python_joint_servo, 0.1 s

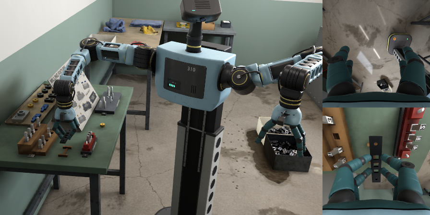R joints 100 82 -117 108 -94 73 86, 411 -403 90, 1 0 -100, -50 87 0, 18, tips 19 -17 129, 19 17 130, -19 17 130, -19 -17 130. L joints 33 121 -25 111 -62 91 -84, 329 472 318, 0 0 -100, 0 -100 0, 112, tips 19 66 131, 19 -66 131, -19 -66 131, -19 66 131. Torso joints 761. Base. Camera 1369 649 867, -78 -47 -41, -53 84 5
right.servo_j([1.747, 1.437, -2.036, 1.882, -1.639, 1.279, 1.500])
right.gripper.move(0.018)
right.move_thumb(0.019, -0.017, 0.129)
right.move_index(0.019, 0.017, 0.130)
right.move_middle(-0.019, 0.017, 0.130)
right.move_ring(-0.019, -0.017, 0.130)
left.servo_j([0.571, 2.104, -0.442, 1.933, -1.089, 1.587, -1.468])
left.gripper.move(0.112)
left.move_thumb(0.019, 0.066, 0.131)
left.move_index(0.019, -0.066, 0.131)
left.move_middle(-0.019, -0.066, 0.131)
left.move_ring(-0.019, 0.066, 0.131)
torso.move(0.761)
base.move(0.000, 0.000, 0.000)

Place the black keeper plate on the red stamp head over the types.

right.servo_j([1.765, 1.575, -2.010, 2.110, -1.697, 1.357, 1.600])
right.gripper.move(0.003)
right.move_thumb(0.019, -0.001, 0.122)
right.move_index(0.019, -0.011, 0.116)
right.move_middle(-0.019, -0.012, 0.116)
right.move_ring(-0.019, 0.011, 0.116)
